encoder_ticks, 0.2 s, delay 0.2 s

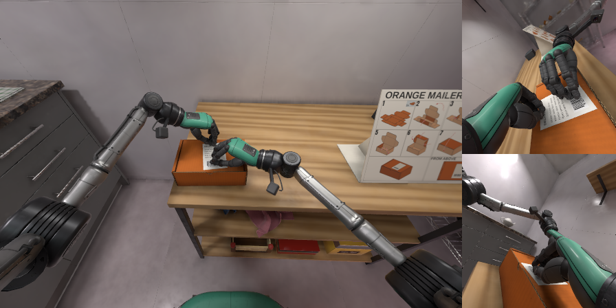R joints 31 28 -40 92 118 -37 -74, 502 49 872, 16 77 -62, 30 56 77, 0, tips 15 42 124, 22 51 126, 4 50 125, -12 51 122, -27 53 109. L joints 51 23 -31 76 79 -73 -54, 585 69 872, 7 -24 -97, -25 94 -25, 0, tips 15 -47 122, 21 -54 126, 4 -49 124, -13 -51 121, -27 -53 109. Torso joints 235. Base. Head 0 39. Camera 143 0 1286, 68 0 -73, 0 -100 0
2403,2365,1594,3091,3396,1629,1208,0,15,42,124,22,51,126,4,50,125,-12,51,122,-27,53,109,2629,2315,1692,2918,2946,1219,1439,0,15,-47,122,21,-54,126,4,-49,124,-13,-51,121,-27,-53,109,235,0,0,2048,2047,2492

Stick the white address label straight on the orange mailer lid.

2409,2357,1587,3087,3388,1635,1212,0,15,46,123,21,48,125,4,50,124,-12,51,122,-27,53,109,2628,2309,1687,2911,2943,1220,1438,0,16,-58,118,20,-44,122,5,-46,123,-13,-51,121,-27,-53,109,235,0,0,2048,2048,2492
